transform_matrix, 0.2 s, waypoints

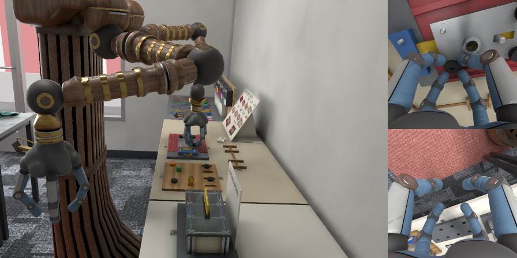R 48 -721 198, 0 0 -100, 94 34 0, 60, tips 0 -40 179, 40 0 179, 0 40 179, -40 0 179. L 440 228 56, 0 0 -100, -53 84 0, 34, tips 0 27 178, 28 -5 179, -3 -27 178, -26 4 178. Base. Camera 350 -1459 644, 5 96 -29, 100 -3 5
right matrix: -0.343 0.939 0.002 0.048 0.939 0.343 0.001 -0.721 0.001 0.002 -1.000 0.198; gripper: 0.060; thumb: 0.000 -0.040 0.179; index: 0.040 0.000 0.179; middle: 0.000 0.040 0.179; ring: -0.040 0.000 0.179
left matrix: -0.845 -0.535 0.003 0.440 -0.535 0.845 0.003 0.228 -0.004 0.001 -1.000 0.056; gripper: 0.034; thumb: 0.000 0.027 0.178; index: 0.028 -0.005 0.179; middle: -0.003 -0.027 0.178; ring: -0.026 0.004 0.178
base: 0.000 0.000 0.000

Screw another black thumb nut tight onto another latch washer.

right thumb: 0.000 -0.039 0.179
left matrix: -0.844 -0.536 0.003 0.440 -0.536 0.844 0.005 0.228 -0.005 0.002 -1.000 0.055; gripper: 0.038; thumb: 0.000 0.028 0.179; index: 0.028 -0.001 0.179; middle: 0.000 -0.029 0.179; ring: -0.029 0.001 0.179
